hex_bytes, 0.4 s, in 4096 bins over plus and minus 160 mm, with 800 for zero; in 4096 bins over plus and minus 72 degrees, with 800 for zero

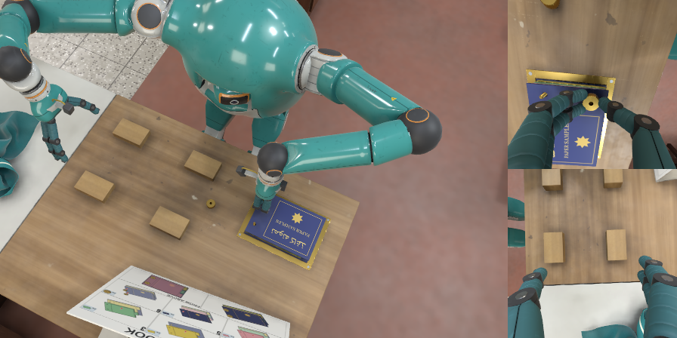R -391 974 534, 29 94 -15, -42 -1 -91, 126, tips 0 -75 145, 12 74 147, -12 74 147. L 85 1080 410, 1 100 0, 38 -1 92, 15, tips 0 17 144, 12 -15 145, -12 -16 146. Base. Camera 1127, 4 91 41, 100 -5 0

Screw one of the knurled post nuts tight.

8008008008008008000008008008008008008008008008007FF80180C7F9803CDBE2D8008928358007A981A80079281D800800800
